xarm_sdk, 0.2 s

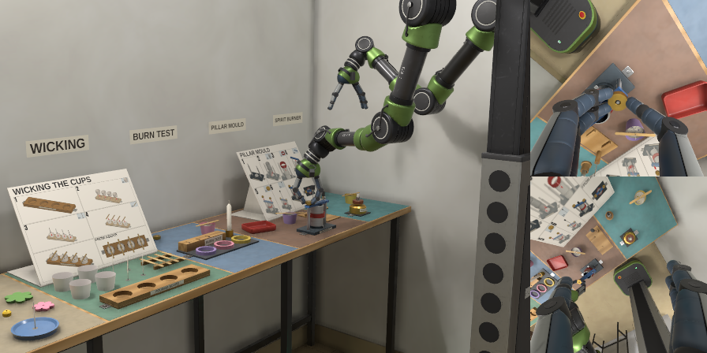R 631 -156 1249, 0 0 -100, -46 -89 0, 126, tips 0 -76 146, 12 74 147, -12 74 147. L 574 147 924, -2 -1 -100, 70 72 -3, 18, tips 0 18 145, 12 -16 146, -12 -16 147. Base. Camera -833 1828 1426, 68 -71 -19, -72 -70 0
right.set_servo_cartesian([631.2, -156.1, 1249.2, 179.8, -0.2, -27.5])
right.set_gripper_position(850)
right.move_thumb(0.0, -75.5, 146.1)
right.move_index(11.5, 74.0, 147.0)
right.move_middle(-11.5, 74.3, 147.0)
left.set_servo_cartesian([573.7, 146.6, 923.8, -178.5, -0.4, 135.7])
left.set_gripper_position(119)
left.move_thumb(0.0, 18.5, 144.9)
left.move_index(11.5, -16.3, 146.4)
left.move_middle(-11.5, -16.5, 146.7)
base.move(0.0, 0.0, 0.0)

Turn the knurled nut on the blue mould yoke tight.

right.set_servo_cartesian([631.0, -156.5, 1249.3, 179.8, -0.2, -27.5])
right.move_index(11.5, 73.4, 147.1)
right.move_middle(-11.5, 74.2, 147.1)
left.set_servo_cartesian([574.7, 146.5, 924.8, -180.1, 0.2, 101.5])
left.set_gripper_position(19)
left.move_thumb(0.0, 8.3, 141.5)
left.move_index(11.5, -9.9, 144.0)
left.move_middle(-11.5, -10.0, 144.0)
base.move(-0.2, 0.0, 0.0)
